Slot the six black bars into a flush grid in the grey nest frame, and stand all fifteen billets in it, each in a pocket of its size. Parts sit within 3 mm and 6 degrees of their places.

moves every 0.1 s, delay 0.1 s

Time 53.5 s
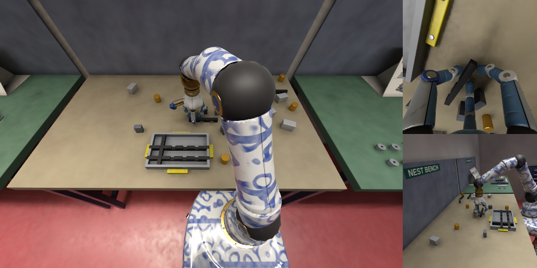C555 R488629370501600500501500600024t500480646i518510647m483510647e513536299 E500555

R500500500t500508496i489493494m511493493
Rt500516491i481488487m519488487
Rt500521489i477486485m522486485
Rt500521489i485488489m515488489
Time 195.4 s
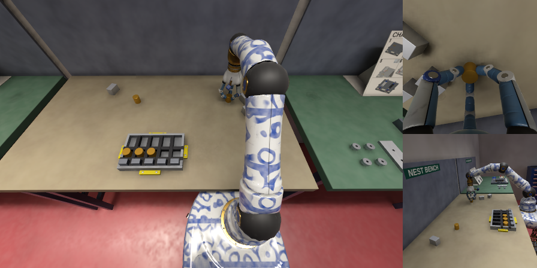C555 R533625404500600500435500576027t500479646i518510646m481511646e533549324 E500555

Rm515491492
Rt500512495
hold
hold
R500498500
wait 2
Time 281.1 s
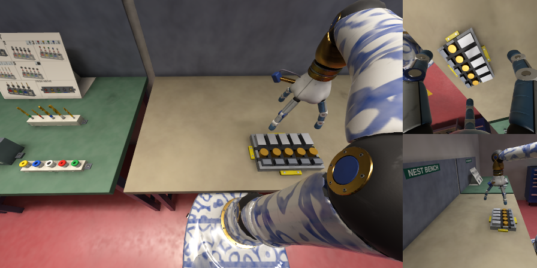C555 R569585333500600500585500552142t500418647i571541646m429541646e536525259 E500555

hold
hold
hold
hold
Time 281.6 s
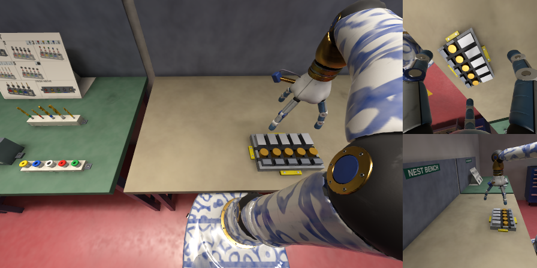C555 R569585333500600500585500552142t500418647i571541646m429541646e536525259 E500555

done
